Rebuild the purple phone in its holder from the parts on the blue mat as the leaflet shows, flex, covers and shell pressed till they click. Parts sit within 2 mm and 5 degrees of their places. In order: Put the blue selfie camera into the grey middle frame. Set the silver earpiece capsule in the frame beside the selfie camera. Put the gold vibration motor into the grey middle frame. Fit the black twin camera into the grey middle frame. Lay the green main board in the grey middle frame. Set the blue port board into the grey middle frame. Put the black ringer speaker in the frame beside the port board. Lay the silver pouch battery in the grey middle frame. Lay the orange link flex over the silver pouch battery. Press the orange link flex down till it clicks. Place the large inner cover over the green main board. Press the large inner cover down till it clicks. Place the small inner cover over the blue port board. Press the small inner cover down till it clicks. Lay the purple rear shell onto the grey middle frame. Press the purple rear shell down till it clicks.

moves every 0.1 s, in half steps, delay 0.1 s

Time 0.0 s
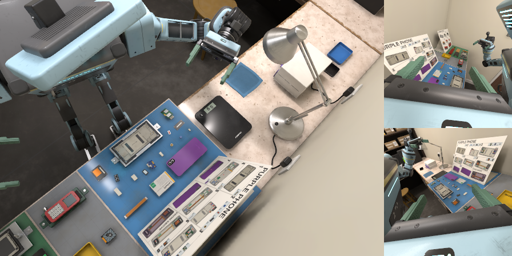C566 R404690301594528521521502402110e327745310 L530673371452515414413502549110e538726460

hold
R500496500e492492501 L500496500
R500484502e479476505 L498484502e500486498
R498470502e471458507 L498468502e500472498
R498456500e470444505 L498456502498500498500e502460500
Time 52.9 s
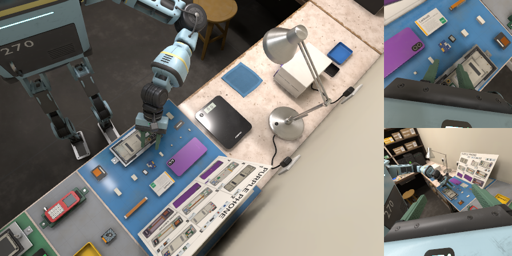C566 R382658307594528521521502402110e289702324 L488747334491581442402502518043e520687436

L512496476484544503500e509474491
L513496478486538504500e506478485
L513498478486536504500e499496484
L509500478488534504500e493516483
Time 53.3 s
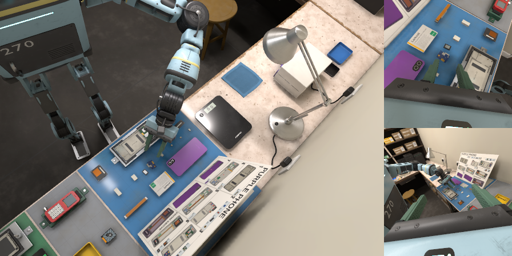C566 R382658307594528521521501402110e289701324 L491747328466573440414503551043e521682434

L507500481491534506500e487532480
L507500481491536508500e484534474
L507500483491532506500
L504500487493524505500
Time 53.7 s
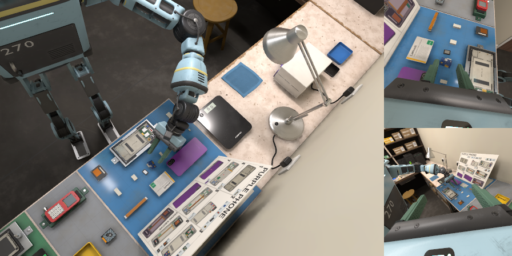C566 R382658307594528521521502402110e289702324 L492747324448566446430503571043e518689428

L501498492494514503500
L501500496498508502500
L500500498500504500500
hold
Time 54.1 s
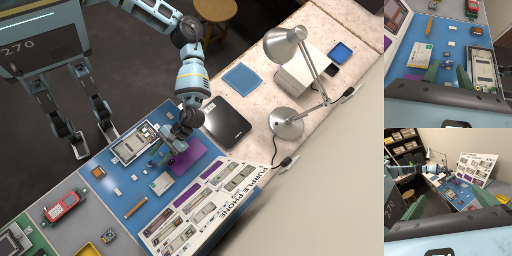C566 R382658307594528521521501402110e289702324 L492746322442564449436503577043e517690425

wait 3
L502500500
hold
L500500500
hold
hold
L498506498500502502500
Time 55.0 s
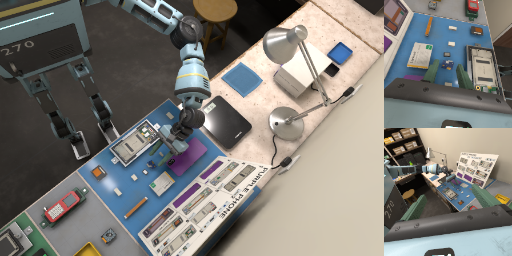C566 R382658307594528521521502402110e289702324 L493746322443564449436504576043e517690425

L491512493503504504500
L486518490503504506500
L484520488503504508500
L486520490503504506500
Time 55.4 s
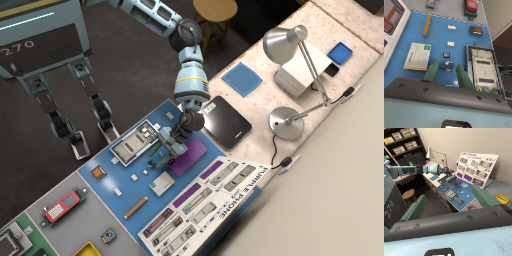C566 R382658307594528521521502402110e289702324 L491749321440563451437501578043e515692422

L489520492503504504500
L491516495502502502500
L496510499
L500506498
